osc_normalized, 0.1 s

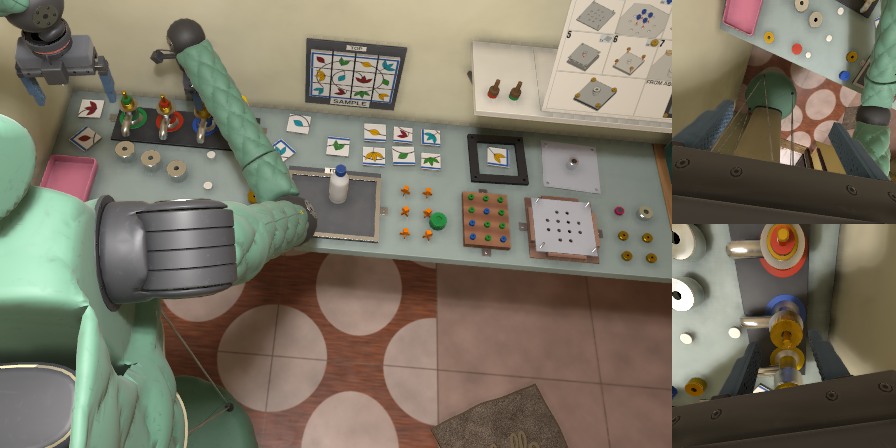R 785 -192 933, 1 0 -100, 100 1 1, 55. L 444 -37 1347, 0 0 -100, 0 -100 0, 110. Camera -303 -366 2200, 47 -10 -88, -11 -99 6

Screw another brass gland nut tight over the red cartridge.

[-0.069, 0.066, 0.020, 0.000, -0.003, 0.205, 0.00, 0.000, 0.000, 0.000, 0.000, 0.000, 0.000, -1.00]
